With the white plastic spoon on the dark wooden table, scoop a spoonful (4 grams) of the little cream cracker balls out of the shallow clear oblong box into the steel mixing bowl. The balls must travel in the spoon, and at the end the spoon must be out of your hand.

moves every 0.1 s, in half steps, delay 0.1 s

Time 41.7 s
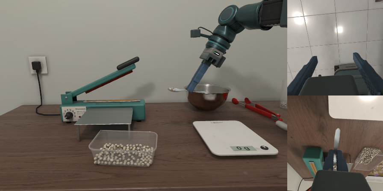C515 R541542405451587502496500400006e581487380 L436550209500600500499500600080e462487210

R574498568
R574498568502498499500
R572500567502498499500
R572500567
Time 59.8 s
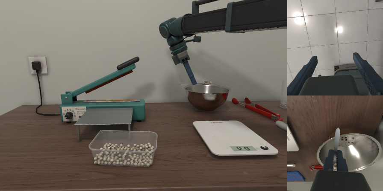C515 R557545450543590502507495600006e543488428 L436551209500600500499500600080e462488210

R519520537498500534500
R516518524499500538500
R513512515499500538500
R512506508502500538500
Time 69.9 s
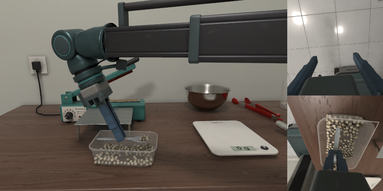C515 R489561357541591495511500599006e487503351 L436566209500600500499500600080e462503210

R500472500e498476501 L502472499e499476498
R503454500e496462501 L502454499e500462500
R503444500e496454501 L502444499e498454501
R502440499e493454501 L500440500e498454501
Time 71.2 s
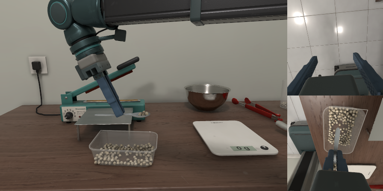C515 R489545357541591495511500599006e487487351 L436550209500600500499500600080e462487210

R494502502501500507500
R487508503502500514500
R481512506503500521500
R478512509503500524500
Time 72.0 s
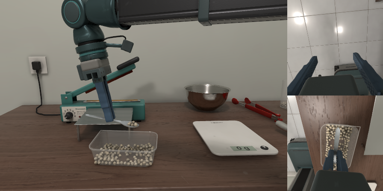C515 R482549360518598497511501599006e493487352 L436550209500600500499500600080e462487210

R483502507503500524500
R484500506503500521500
R488498505503500516500
R494496502501500510500
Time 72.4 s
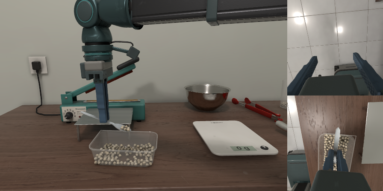C515 R478550362501600500511500599006e499487351 L436550209500600500499500600080e462487210

R498496501501500504500
hold
hold
hold
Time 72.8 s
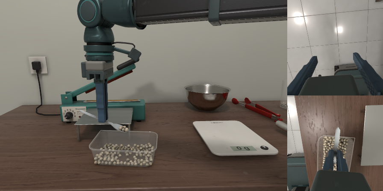C515 R478550362498600500511500599006e501487351 L436550209500600500499500600080e462487210

hold
R502496499500500506500
R504496499501500510500
R507494499502500514500
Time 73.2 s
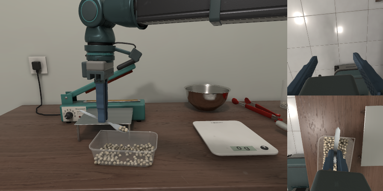C515 R478550362496600500511500599006e502487351 L436550209500600500499500600080e462487210

R507492499503498519500
R506492498502498517500
R504492499501500513500
R503494500501500507500
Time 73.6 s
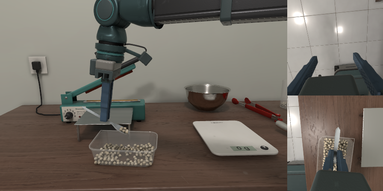C515 R479550362485599501510500599006e510487350 L436550209500600500499500600080e462487210

hold
hold
hold
R504496499500502503500
R504494499501502507500
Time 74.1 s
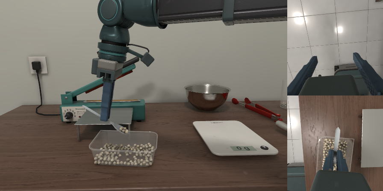C515 R479549362483598502510500599006e512487350 L436550209500600500499500600080e462487210

R504492499501500510500
R506490500502500511500
R507492499502500511500
R506492498501500510500
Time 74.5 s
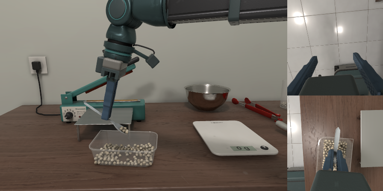C515 R480548362476597503511500599006e516487349 L436550209500600500499500600080e462487210

hold
hold
hold
R503494500501500504500
R506490500502500509500
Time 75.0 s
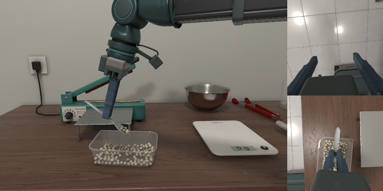C515 R480548362473596503511500599006e519487349 L436550209500600500499500600080e462487210

R507488499502500511500
R506488500502500511500
hold
R503494500500500503500
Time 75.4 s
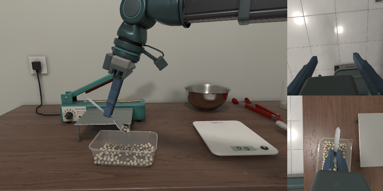C515 R481547362466594504511500599006e524487348 L436550209500600500499500600080e462487210

hold
hold
hold
hold
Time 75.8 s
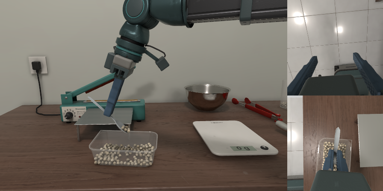C515 R481546362465593504511500599006e525487348 L436550209500600500499500600080e462487210

hold
hold
R503494497501500504500
R504490499501500507500
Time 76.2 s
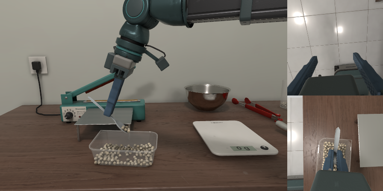C515 R481546362465593504511500599006e525487348 L436550209500600500499500600080e462487210

R506488498501500510500
R504488499501500510500
hold
hold
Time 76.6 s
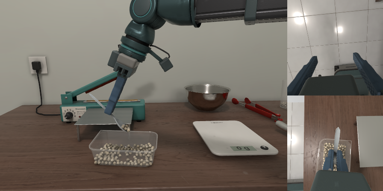C515 R481545362459591504511500599006e529487347 L436550209500600500499500600080e462487210

R502496499
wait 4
R502496499
hold
hold
R504492499501500504500
R504490499501500507500
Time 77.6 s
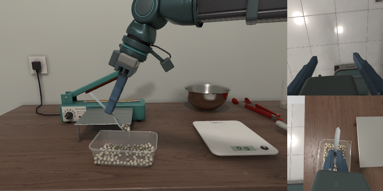C515 R481545361458591505511500599006e529487347 L436550209500600500499500600080e462487210

R507488499501500510500
R504488499501500510500
hold
R503496500
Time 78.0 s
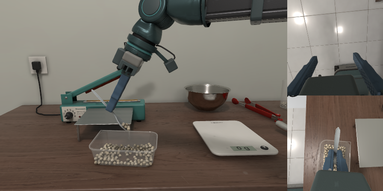C515 R482543361453588505511500599006e533487346 L436550209500600500499500600080e462487210

hold
hold
R503494500501500504500
R504490499501500507500
R507488499502500509500
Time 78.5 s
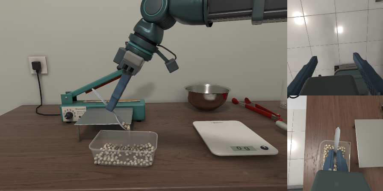C515 R482542361452587505511500599006e534487346 L436550209500600500499500600080e462487210

R507488499501500507500
R504492499500500506500
hold
hold
